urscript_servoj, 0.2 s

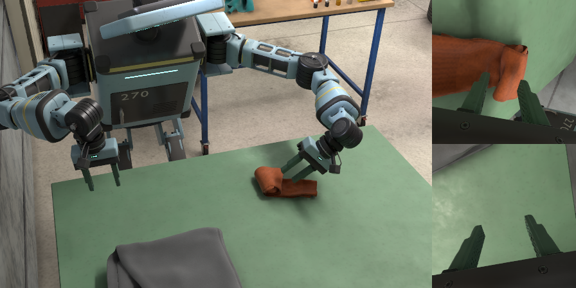R joints 130 39 -83 86 99 -98 -123, 574 -216 174, 2 11 -99, -15 -98 -11, 58. L joints 115 54 -91 66 134 -88 -8, 556 328 56, -20 -69 -70, -20 -67 72, 41. Torso joints 351. Base. Camera 1702 -267 1091, -77 24 -59, 30 95 0
servoj([2.2660, 0.6838, -1.4488, 1.4979, 1.7339, -1.7055, -2.1472]) # right
rq_move(120) # right
servoj([2.0013, 0.9460, -1.5804, 1.1515, 2.3472, -1.5387, -0.1418]) # left
rq_move(160) # left
set_torso([0.351])
set_base([0.000, 0.000, 0.0000])

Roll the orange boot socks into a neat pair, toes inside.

servoj([2.0335, 0.9541, -1.5872, 1.1823, 2.3036, -1.5347, -0.1074]) # left
rq_move(154) # left
